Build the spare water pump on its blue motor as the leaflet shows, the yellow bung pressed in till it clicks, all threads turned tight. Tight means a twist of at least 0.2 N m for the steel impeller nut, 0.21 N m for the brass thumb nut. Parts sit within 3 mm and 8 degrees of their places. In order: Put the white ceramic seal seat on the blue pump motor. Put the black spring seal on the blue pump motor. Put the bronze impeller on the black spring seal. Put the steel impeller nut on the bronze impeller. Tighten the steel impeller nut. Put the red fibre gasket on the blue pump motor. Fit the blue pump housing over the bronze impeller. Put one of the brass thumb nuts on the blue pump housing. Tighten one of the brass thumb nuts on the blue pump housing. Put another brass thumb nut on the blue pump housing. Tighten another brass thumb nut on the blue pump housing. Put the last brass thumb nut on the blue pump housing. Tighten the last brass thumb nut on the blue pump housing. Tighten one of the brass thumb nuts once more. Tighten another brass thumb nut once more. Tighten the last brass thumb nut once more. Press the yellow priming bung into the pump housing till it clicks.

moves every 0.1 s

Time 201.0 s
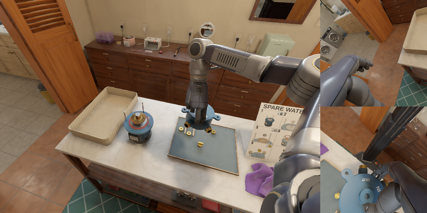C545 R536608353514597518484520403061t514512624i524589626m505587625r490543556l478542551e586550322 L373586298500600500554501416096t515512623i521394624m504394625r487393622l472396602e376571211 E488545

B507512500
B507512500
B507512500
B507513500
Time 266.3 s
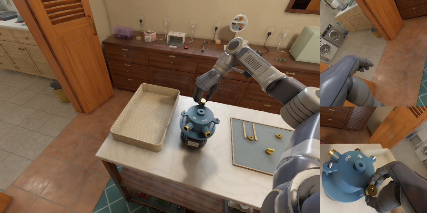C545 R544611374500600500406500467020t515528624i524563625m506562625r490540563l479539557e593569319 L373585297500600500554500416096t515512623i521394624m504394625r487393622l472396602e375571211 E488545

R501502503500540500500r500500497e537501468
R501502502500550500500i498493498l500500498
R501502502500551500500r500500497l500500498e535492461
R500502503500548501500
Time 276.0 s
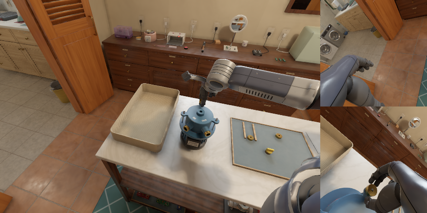C545 R544611374501600499512500599031t515524624i524570626m506570626r490540566l479539559e607553305 L373585298500600500554501416096t515512623i521394624m504394625r487393622l472396602e375571211 E488545

R500502503500457501500e519506475
R501502503500459501500
R501502502500460501500
R502502502500462501500
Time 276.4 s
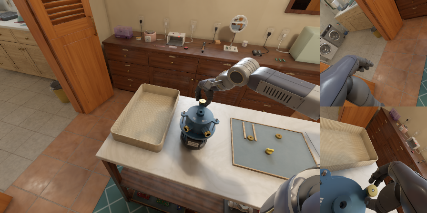C545 R544612374501600500451501587031t515524624i524570626m506570626r490540566l479539559e613561298 L373586298500600500554501416096t515512623i521394624m504394625r487393622l472396602e375572211 E488545

R502502503500461501500
R501502504500458500500e491526512
R501501503500456500500
R502501503500453500500
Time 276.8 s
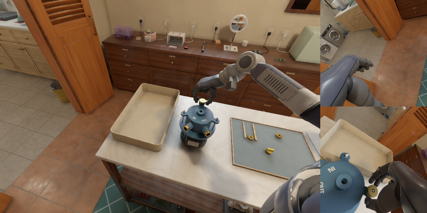C545 R544611374500600500409500542031t515524624i524570626m506570626r490540566l479539559e608573303 L373585298500600500554501416096t515512623i521394624m504394625r487393622l472396602e375571211 E488545

R502501503500449500500e475495531
R501502503500448500500e470484535
R501501504500453500500
R501502503500472499500
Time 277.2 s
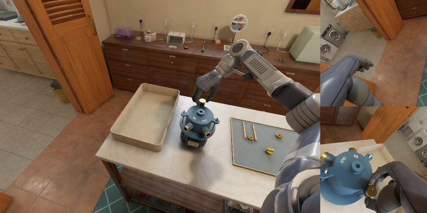C545 R544611374499600500405499470031t515524624i524570626m506570626r490540566l479539559e594571317 L373585297500600500554501416096t515512623i521394624m504394625r487393622l472396602e375571211 E488545

R501502503500491499500
hold
Rt500499500i500493500m500494500
R502502504
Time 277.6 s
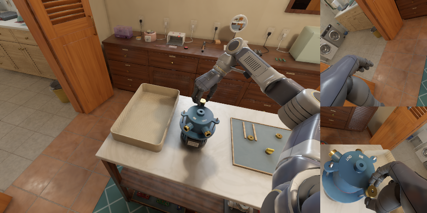C545 R544611373500600500408500462030t515523624i524568626m506569626r490540566l479539559e592571319 L373585297500600500554501416096t515512623i521394624m504394625r487393622l472396602e375571211 E488545

Ri500493499m500494499
Ri500493499m500494499
Ri500498500m500495500
Rm500498500
